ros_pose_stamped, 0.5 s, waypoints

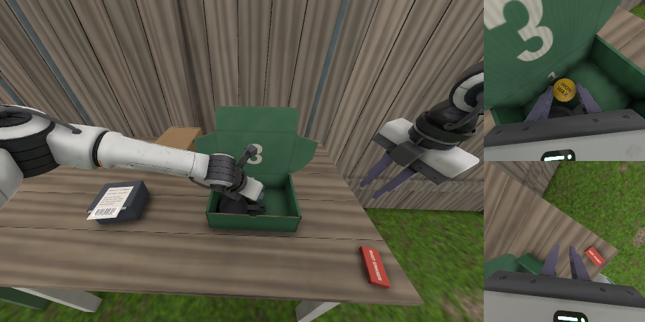R 440 -327 162, 18 0 -98, -90 -40 -16, 26. L 532 -29 34, 48 -31 -82, -54 -84 0, 56. Base. Camera 156 2 473, 78 1 -62, 2 -100 0
right_pose: {position: {x: 0.4398, y: -0.3268, z: 0.1621}, orientation: {x: -0.835, y: 0.543, z: -0.075, w: 0.048}}
right_gripper: {position: 0.0262}
left_pose: {position: {x: 0.5324, y: -0.0292, z: 0.0336}, orientation: {x: 0.915, y: -0.268, z: 0.290, w: 0.084}}
left_gripper: {position: 0.0562}
base: {forward: 0.0000, left: 0.0000, turn_left: 0.000}

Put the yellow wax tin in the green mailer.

left_pose: {position: {x: 0.5322, y: -0.0291, z: 0.0204}, orientation: {x: 0.915, y: -0.268, z: 0.290, w: 0.084}}
left_gripper: {position: 0.0712}
